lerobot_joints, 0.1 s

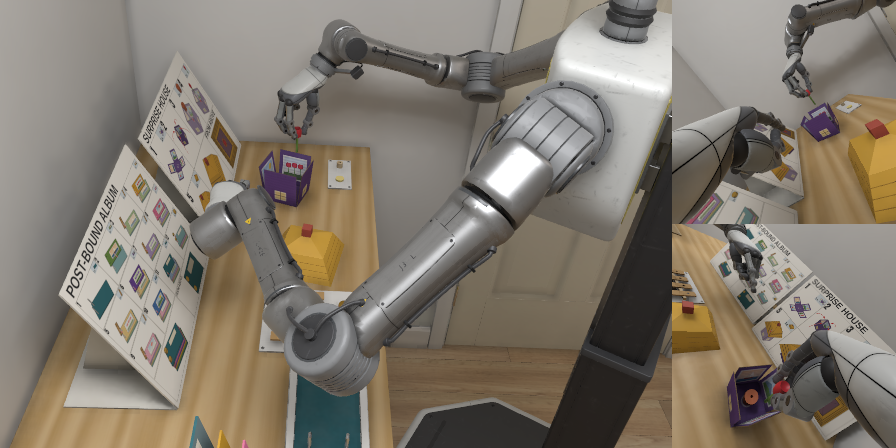R joints 42 32 -34 93 62 -70 -16, 697 -116 170, 1 3 -100, 50 87 3, 13, tips 16 34 134, 26 62 136, 6 64 135, -11 46 60. L joints 21 49 -32 105 86 -32 -37, 633 194 133, 28 -42 -86, -48 72 -51, 0, tips 27 -85 102, 31 -119 131, 5 -43 70, -11 -41 64. Torso joints 832. Base. Camera -62 1054 975, 38 -70 -61, -85 -52 6
{"right_j1.pos": 42.4, "right_j2.pos": 31.7, "right_j3.pos": -33.7, "right_j4.pos": 92.7, "right_j5.pos": 61.8, "right_j6.pos": -70.2, "right_j7.pos": -15.8, "right_grip.pos": 13, "right_thumb_x.pos": 15.8, "right_thumb_y.pos": 33.7, "right_thumb_z.pos": 134.1, "right_index_x.pos": 25.9, "right_index_y.pos": 62.1, "right_index_z.pos": 136.1, "right_middle_x.pos": 6.1, "right_middle_y.pos": 64.1, "right_middle_z.pos": 135.1, "right_ring_x.pos": -11.1, "right_ring_y.pos": 46.3, "right_ring_z.pos": 60.4, "left_j1.pos": 20.8, "left_j2.pos": 49.1, "left_j3.pos": -31.6, "left_j4.pos": 104.9, "left_j5.pos": 86.2, "left_j6.pos": -31.7, "left_j7.pos": -36.7, "left_grip.pos": 0, "left_thumb_x.pos": 27.2, "left_thumb_y.pos": -85.1, "left_thumb_z.pos": 102.1, "left_index_x.pos": 30.8, "left_index_y.pos": -119.0, "left_index_z.pos": 131.0, "left_middle_x.pos": 5.4, "left_middle_y.pos": -43.3, "left_middle_z.pos": 70.1, "left_ring_x.pos": -10.7, "left_ring_y.pos": -40.8, "left_ring_z.pos": 63.7, "t1.pos": 832.1, "forward.pos": 0.0, "left.pos": 0.0, "turn_left.pos": 0.0}

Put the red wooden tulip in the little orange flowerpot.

{"right_j1.pos": 44.2, "right_j2.pos": 29.1, "right_j3.pos": -35.0, "right_j4.pos": 89.8, "right_j5.pos": 61.8, "right_j6.pos": -69.4, "right_j7.pos": -17.3, "right_grip.pos": 0, "right_thumb_x.pos": 15.7, "right_thumb_y.pos": 42.4, "right_thumb_z.pos": 131.5, "right_index_x.pos": 24.7, "right_index_y.pos": 56.6, "right_index_z.pos": 133.8, "right_middle_x.pos": 6.1, "right_middle_y.pos": 60.8, "right_middle_z.pos": 133.7, "right_ring_x.pos": -11.0, "right_ring_y.pos": 45.5, "right_ring_z.pos": 60.9, "left_j1.pos": 20.8, "left_j2.pos": 49.1, "left_j3.pos": -31.6, "left_j4.pos": 104.9, "left_j5.pos": 86.2, "left_j6.pos": -31.7, "left_j7.pos": -36.7, "left_grip.pos": 0, "left_thumb_x.pos": 27.3, "left_thumb_y.pos": -85.0, "left_thumb_z.pos": 102.2, "left_index_x.pos": 30.9, "left_index_y.pos": -118.8, "left_index_z.pos": 130.5, "left_middle_x.pos": 6.3, "left_middle_y.pos": -42.8, "left_middle_z.pos": 69.1, "left_ring_x.pos": -10.7, "left_ring_y.pos": -40.8, "left_ring_z.pos": 63.6, "t1.pos": 832.1, "forward.pos": 0.0, "left.pos": 0.0, "turn_left.pos": 0.0}
